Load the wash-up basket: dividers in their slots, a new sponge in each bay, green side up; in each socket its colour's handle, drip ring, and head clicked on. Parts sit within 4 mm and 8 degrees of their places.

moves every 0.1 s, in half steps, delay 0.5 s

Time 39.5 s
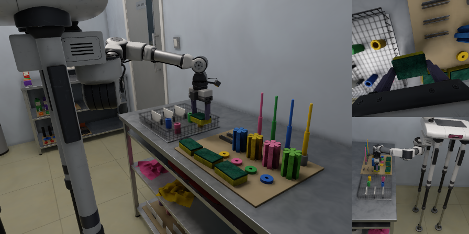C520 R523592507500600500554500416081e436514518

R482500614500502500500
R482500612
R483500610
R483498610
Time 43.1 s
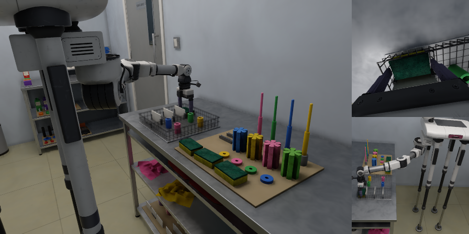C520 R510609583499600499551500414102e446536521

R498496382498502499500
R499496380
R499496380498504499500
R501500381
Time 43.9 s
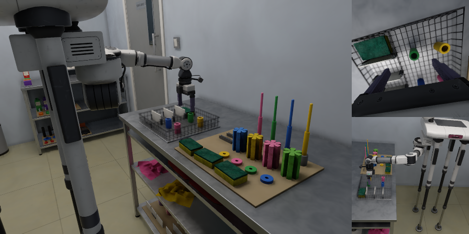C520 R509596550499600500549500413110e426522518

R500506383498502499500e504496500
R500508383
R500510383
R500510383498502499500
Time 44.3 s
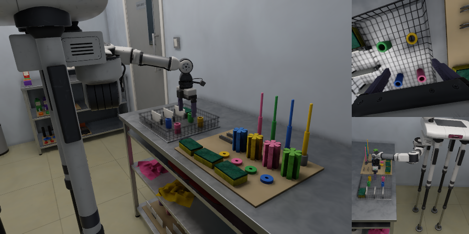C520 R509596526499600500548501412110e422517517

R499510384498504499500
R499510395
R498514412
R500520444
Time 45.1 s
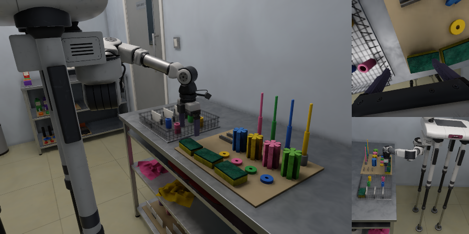C520 R509599480500600500545501411110e431513517

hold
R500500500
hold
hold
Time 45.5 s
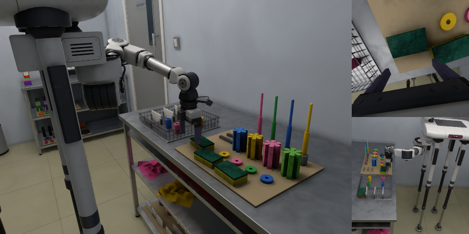C520 R509603472500600500545500411110e437515518

R515500506
R531500513
R549500519
R554500521
R549500519
R533500514
R517500507
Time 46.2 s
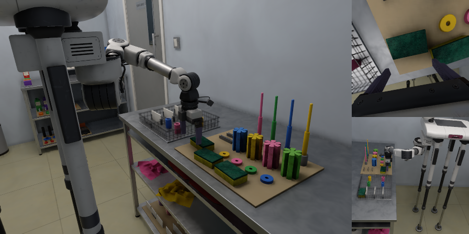C520 R511603473500600500545500411110e437515518

hold
hold
hold
hold
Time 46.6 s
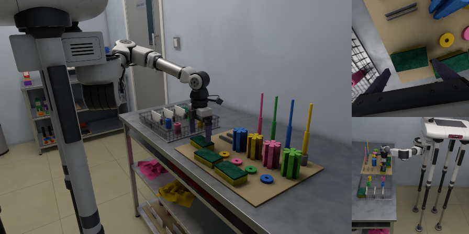C520 R520603477499600500545500411110e445517518

R500514500
R500528500
R500532500500502500500
R500526500502502501470
R500516500
R500510500
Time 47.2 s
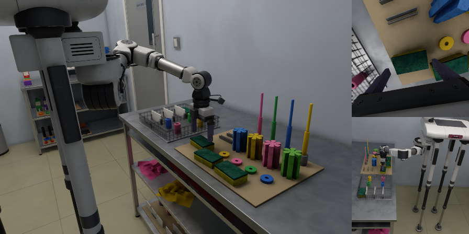C520 R522603477499600500545500411110e446517518

hold
hold
hold
hold
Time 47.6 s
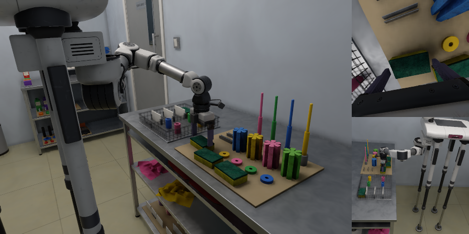C520 R522608477499600500544500410110e448520519

hold
hold
R500478500
R499452502
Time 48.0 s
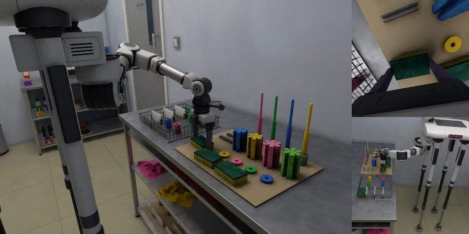C520 R522609477499600501544501410089e448520519

R496420514
R490410533
R480430567498498499500
R471464598e421500497
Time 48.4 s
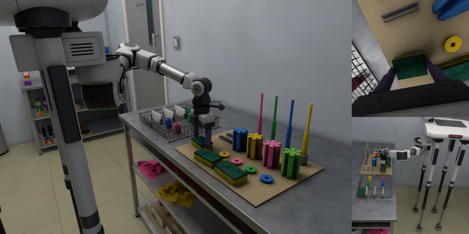C520 R521609477499600501544501410080e448520519

R466490616500496500500e422514499
R464498620
R465500618500498500500
R464500620500498500500
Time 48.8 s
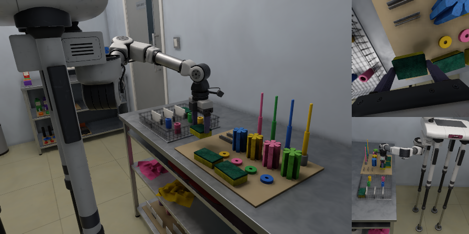C520 R521596480499600501544501410080e443513517

R464500620
R465500618502496501500
R466500616
R465500618
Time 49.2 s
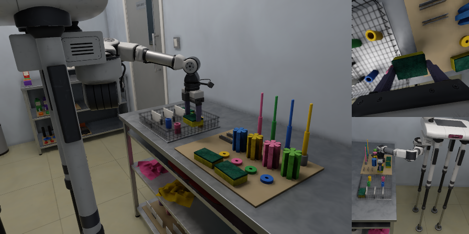C520 R514591504500600500546500411080e428514517

R465500618500498500500
R465500618
R465500618502496501500
R466500616
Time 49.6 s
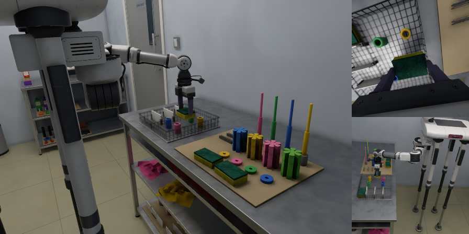C520 R507592527500600500548500412080e419517516

R470500607
R473502593500498500500
R482512562
R492522534
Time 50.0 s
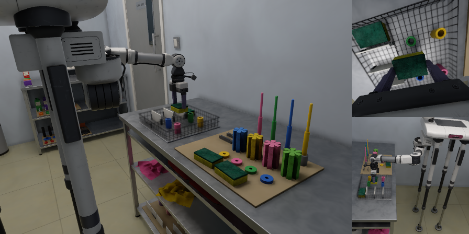C520 R500592551499600499549499413080e417520516

R500520511
hold
hold
hold
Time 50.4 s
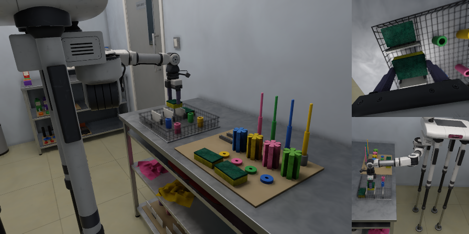C520 R493592571499600499550499414080e421524518

R500500500
hold
hold
R501518498
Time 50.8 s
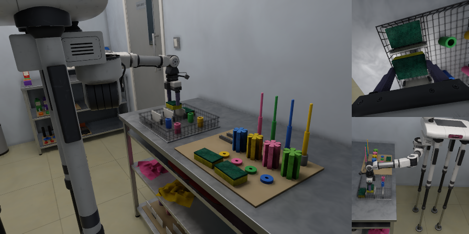C520 R493595574499600499550500414080e423526519

R501536498500498500500
R501554498
R500558500
R498552499
R500536500500500500522
R500520500
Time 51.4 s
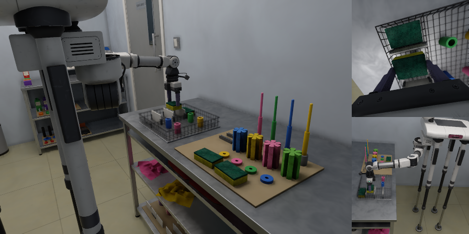C520 R493597573499600499550500414080e423526519

hold
hold
hold
R500500500
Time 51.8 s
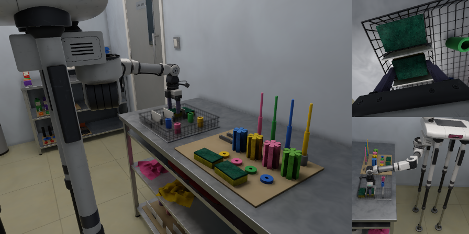C520 R493608573499600499551500414080e423532519

hold
hold
R501478498
R501454492
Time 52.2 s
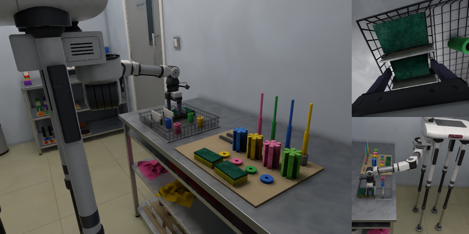C520 R493609573499600499551500414102e423533520

R509440465
R517446431501498498508
R525468402
R526488387500498500500
R530502380
R530502380499498502500
R530502380
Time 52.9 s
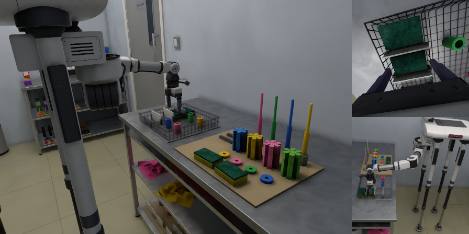C520 R493602571499600499551500414102e422529519

R530502380498498499500e503492499
R530502380498498499500
R530504380498496499500
R530502380
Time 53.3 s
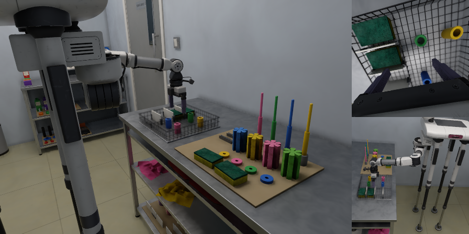C520 R499598550499600500552501415110e417522516

R530502380
R530500380498498499500
R530502380
R530502380500498500500
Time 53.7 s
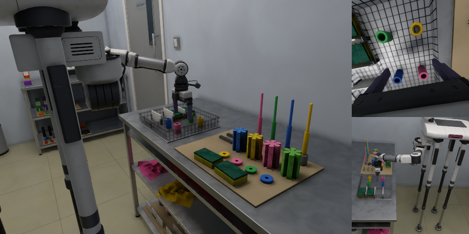C520 R504598529499600500553501415110e417520516

R530502380500498500500
R530502380
R530502380497498501500e592506503
R530502380497498501500
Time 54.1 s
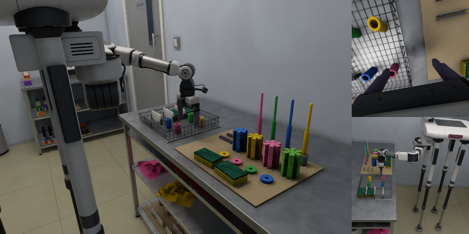C520 R510598502500600500555501416110e424517517

R529502382
R526502394500498500500
R522504409
R515516439500498500500
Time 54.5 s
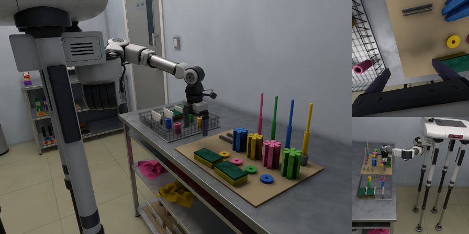C520 R516599478500600501556501417110e440515518

R507524468
R502520490
hold
hold
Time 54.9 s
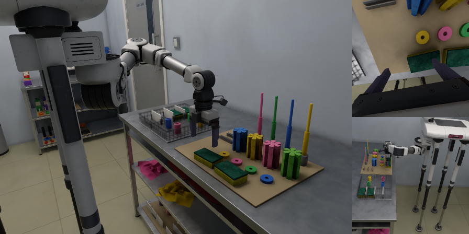C520 R522599455499600500557501418110e461515516

R500500500
hold
hold
R502514501
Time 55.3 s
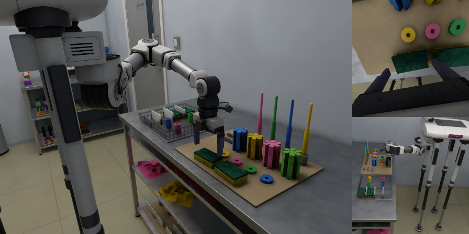C520 R524602447499600501558501419110e470517514

R503528503499500497500
R503534503
R501528503500500500470
R501518498500500500500
R500510500
hold
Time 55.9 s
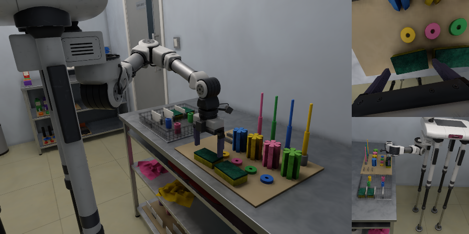C520 R524605446499600500558501418110e471517514

hold
hold
R500500500
hold
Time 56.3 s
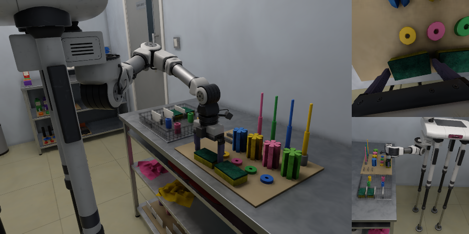C520 R524609447500600500558500418110e472521514

hold
hold
R500478500
R499450502
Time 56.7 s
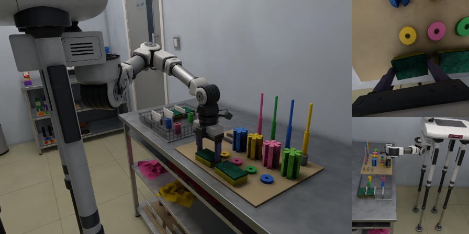C520 R524610447500600500558500418082e472521514

R494420513
R485410530
R472432566
R461464596499502502500
R456490614
